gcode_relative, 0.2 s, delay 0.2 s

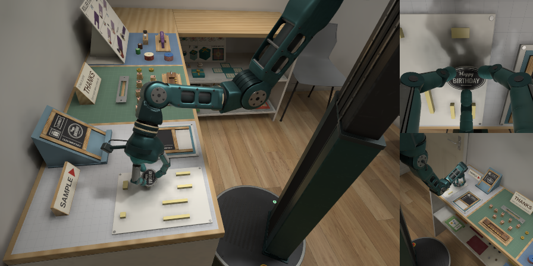R 402 326 892, 0 0 -100, -2 -100 0, 38, tips 0 -26 152, 25 14 152, -24 14 153. Base. Camera 152 683 1456, 21 -70 -68, -94 -35 7

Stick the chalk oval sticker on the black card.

G91 G1 X10.7 Y-39.6 Z4.3 A0.0 B0.0 C0.0 S23.7
